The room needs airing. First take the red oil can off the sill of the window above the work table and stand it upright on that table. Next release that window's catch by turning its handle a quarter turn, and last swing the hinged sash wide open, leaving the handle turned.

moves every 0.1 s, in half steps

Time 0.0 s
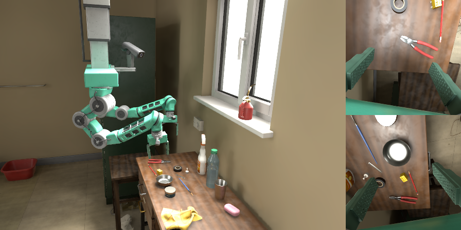C516 R482666596507599514406511467104e394643604 L497666687502598479401499485104e406630711

hold
B504500506
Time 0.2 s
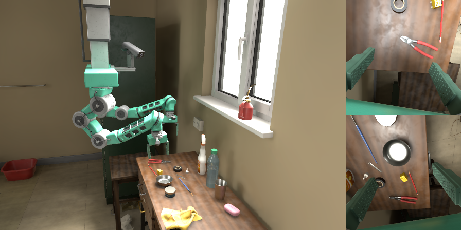C516 R482666596507599514406511467104e394643604 L497666687502598479401499485104e406630711

B513500521
B524500539
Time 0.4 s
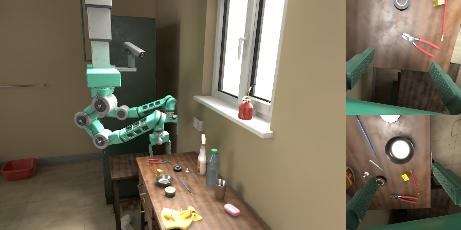C516 R487666600506599515408511463104e397643605 L499666692503598479402499482104e406630712

B531500550
B531500551
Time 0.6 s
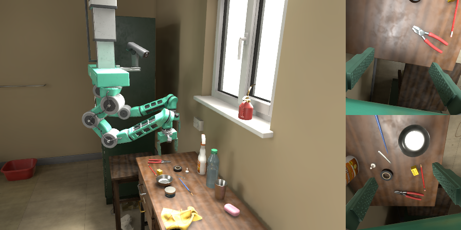C516 R499666612505599515411511456104e407643608 L504666704505598479404499474104e409630716

B525500541
B514500523
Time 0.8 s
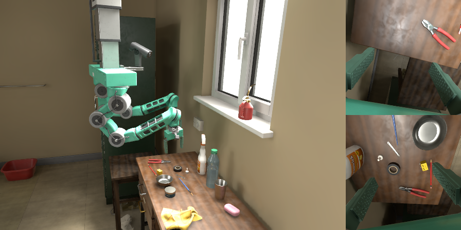C516 R506666619504599515413511452104e417643612 L506665711506598480405499469104e411630719

hold
hold
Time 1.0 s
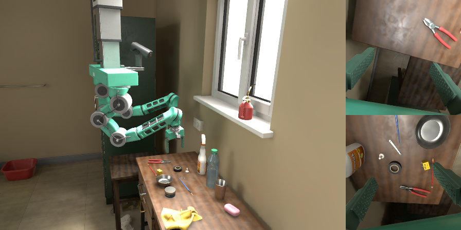C516 R507666621504599515414511451104e418643613 L506666713506598480405499468104e411630720

hold
hold
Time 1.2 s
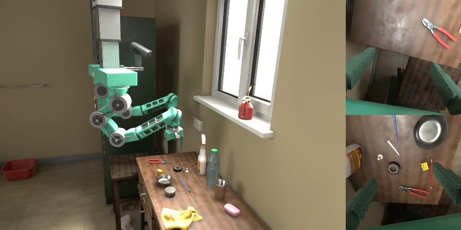C516 R506666620504599515414511451104e418643613 L505666712506598480405499468104e411630720

hold
hold
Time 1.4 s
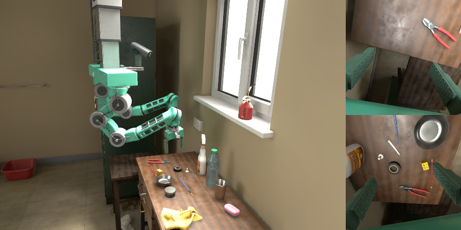C516 R506666620504599515414511451104e418643613 L505666713506598480405499468104e411630720

hold
hold
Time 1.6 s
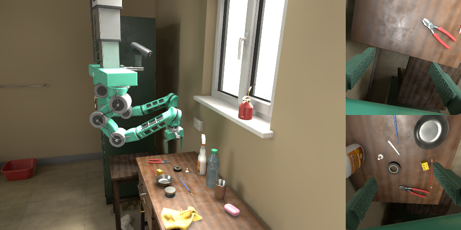C516 R506666620504599515414511451104e418643613 L505666713506598480405499468104e411630720

R502500496498498498500
R505500490496496498500
